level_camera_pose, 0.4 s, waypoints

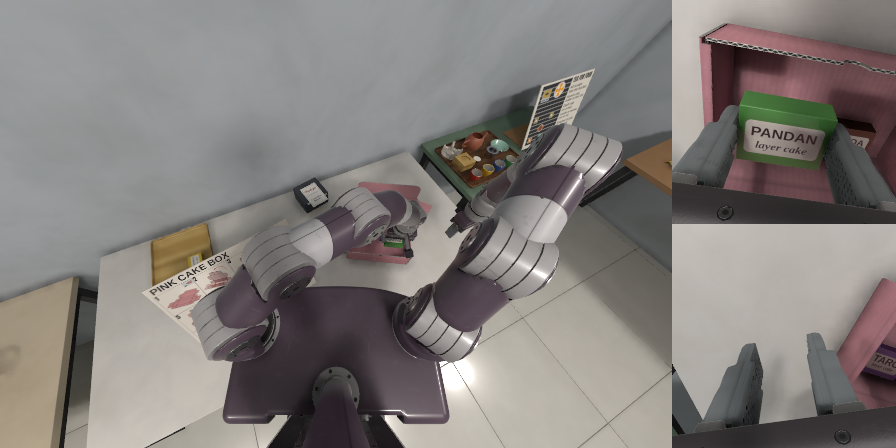R 416 691 371, -2 100 5, -91 1 -42, 38. L 215 752 367, 1 99 14, -99 0 12, 68. Base. Head 0 60. Camera 865, 0 87 50, 100 0 0
R604673343498600505409501458038 L554688342501599514401500512068 B500500500 E500500

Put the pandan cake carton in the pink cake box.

L554700342501599514401499512064
